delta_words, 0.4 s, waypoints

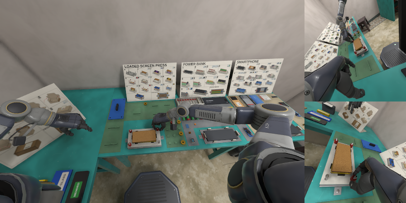R 35 615 299, -7 98 -17, -94 -1 34, 10, tips 15 29 124, 16 63 125, 7 45 63, -10 42 56, -22 42 51. L -366 499 223, 1 100 1, -97 1 -25, 51, tips 15 -2 124, 15 -92 126, 6 -44 74, -10 -40 66, -21 -39 59. Base. Camera 667, 0 76 65, 100 0 0

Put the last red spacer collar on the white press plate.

R right 1 up 8 away 1 open 5t500497500i499505500m499499510r500500507l500498504 L right 0 close 1t500501500i500500500m500500500r500500500l499500499 B500500500
